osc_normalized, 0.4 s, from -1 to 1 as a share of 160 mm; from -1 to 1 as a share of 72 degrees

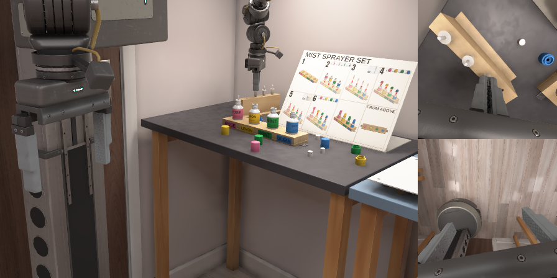R 432 -463 231, 0 0 -100, 0 -100 0, 110. L 116 784 110, 1 0 -100, 22 -98 0, 4. Base. Camera 880 -860 447, -49 82 -29, 86 51 1

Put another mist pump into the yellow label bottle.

[0.000, 0.000, 0.000, 0.000, 0.000, 0.000, -1.00, -0.002, -0.002, 0.348, 0.000, 0.000, 0.000, 1.00, 0.000, 0.000, 0.000]
